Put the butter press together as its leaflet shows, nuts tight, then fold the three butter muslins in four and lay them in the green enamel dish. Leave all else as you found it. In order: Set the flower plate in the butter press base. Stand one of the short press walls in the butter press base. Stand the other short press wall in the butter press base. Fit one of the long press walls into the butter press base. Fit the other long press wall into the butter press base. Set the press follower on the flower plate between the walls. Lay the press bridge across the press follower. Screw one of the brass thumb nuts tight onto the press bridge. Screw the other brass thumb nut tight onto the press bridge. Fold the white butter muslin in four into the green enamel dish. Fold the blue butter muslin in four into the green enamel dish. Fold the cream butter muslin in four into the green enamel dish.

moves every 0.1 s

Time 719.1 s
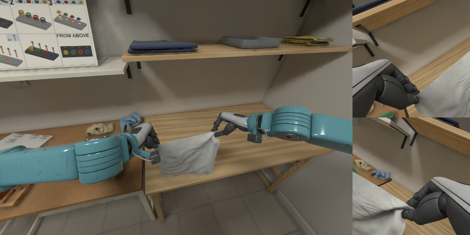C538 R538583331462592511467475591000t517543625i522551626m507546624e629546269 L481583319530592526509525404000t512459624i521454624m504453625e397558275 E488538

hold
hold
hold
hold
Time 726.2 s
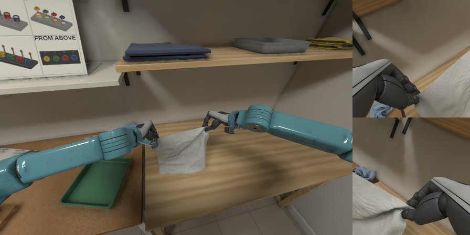C538 R533593350465593513467475591000t517543625i522551626m507546624e620556282 L477595338532591526509525404000t512459624i521454624m504453625e396564272 E488538

R497486502502500496500 L499499503500500496500
R496486502501500496500 L499499502500500496500
R497486502502500496500 L499499502500500496500
R497486502502500495500 L499498503500500496500
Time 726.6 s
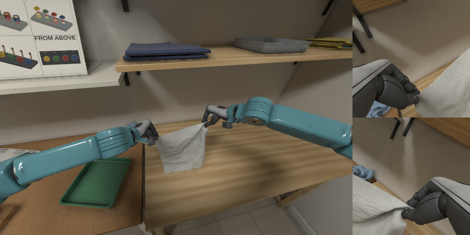C538 R532587351471594516465474590000t517543625i522551626m507546624e618555285 L477595339538589526511524404000t512459624i521454624m504453625e395565271 E488538

R497486502502500495500 L499498503500500496500
R497486502502500496500 L499498503500500496500
R498486502502500496500 L498499503500500496500
R497486501502499496500 L499499502500500496500
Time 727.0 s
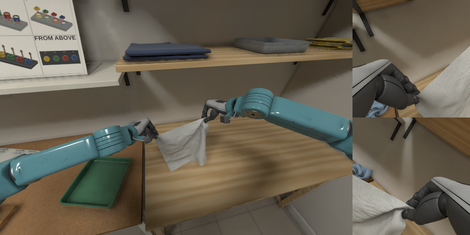C538 R531581352477596518464474589000t517543625i522551626m507546624e616554288 L476594340543587526512523404000t512459624i521455624m504453625e394565270 E488538

R497489501501499496500 L499499502500500497500
R498493501501500497500 L500499501500500498500
R500497501
hold
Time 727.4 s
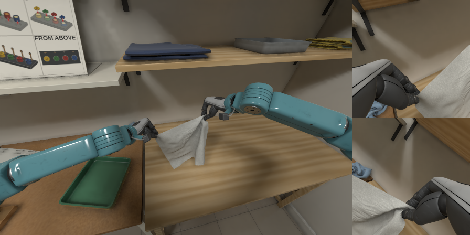C538 R531578352480596519462474589000t517543625i522551626m507546624e615553290 L476593340545585526513523403000t512459624i521455624m504453625e393566269 E488538

hold
hold
hold
hold
